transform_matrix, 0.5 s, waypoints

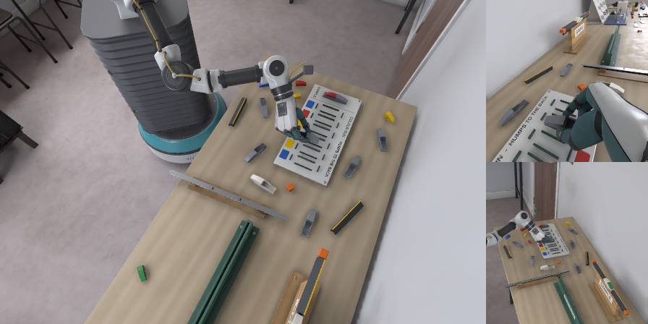R 466 -711 76, 56 -34 -76, -53 -85 -1, 9, tips 15 29 124, 15 61 125, 6 45 63, -10 42 56, -22 42 51. Base. Camera 201 -1132 825, 6 45 -89, 98 -21 -4
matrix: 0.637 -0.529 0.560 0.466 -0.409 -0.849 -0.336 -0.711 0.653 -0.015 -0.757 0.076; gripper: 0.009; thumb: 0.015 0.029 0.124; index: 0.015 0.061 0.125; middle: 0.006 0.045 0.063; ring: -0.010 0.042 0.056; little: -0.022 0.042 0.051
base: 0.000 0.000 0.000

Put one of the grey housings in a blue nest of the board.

matrix: 0.582 -0.646 0.494 0.449 -0.493 -0.763 -0.417 -0.770 0.646 0.000 -0.763 0.053; gripper: 0.000; thumb: 0.016 0.041 0.121; index: 0.017 0.050 0.122; ring: -0.010 0.041 0.057; little: -0.022 0.042 0.050
